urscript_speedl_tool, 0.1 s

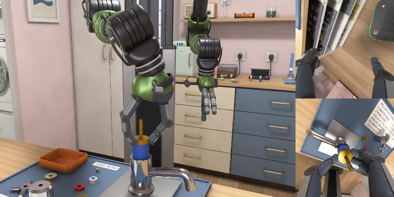R -12 227 605, -20 98 -3, -96 -21 -20, 27, tips 0 -22 145, 12 22 146, -12 22 147. L 214 291 1008, -2 90 -44, 3 44 90, 126, tips 0 75 145, 12 -74 147, -12 -74 147. Base. Camera 375, 0 22 97, 100 0 0

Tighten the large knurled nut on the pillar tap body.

speedl(in_tool([0.005, -0.004, -0.003, -0.05, -0.43, 2.07]), a=5) # right
rq_move(230) # right
set_thumb([0.000, 0.000, 0.000]) # right
set_index([0.000, 0.000, 0.000]) # right
set_middle([0.000, 0.000, 0.000]) # right
speedl(in_tool([0.000, 0.000, 0.000, 0.00, 0.00, 0.00]), a=5) # left
rq_move(0) # left
set_thumb([0.000, 0.000, 0.000]) # left
set_index([0.000, 0.000, 0.000]) # left
set_middle([0.000, 0.000, 0.000]) # left
set_base([0.000, 0.000, 0.00])
